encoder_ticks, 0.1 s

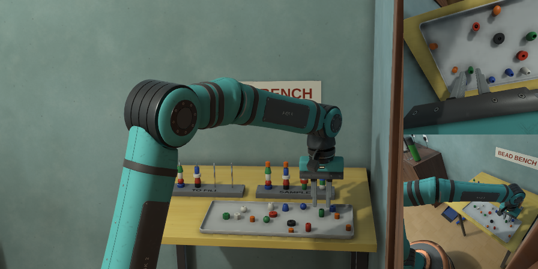R joints 52 16 94 0 70 -33, 518 -580 47, 0 0 -100, 31 95 0, 23. Camera -1025 -99 757, 95 -11 -30, -13 -99 -5
2637,2227,3122,2047,2840,1668,23

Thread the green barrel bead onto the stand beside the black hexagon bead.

2636,2230,3124,2047,2835,1663,23
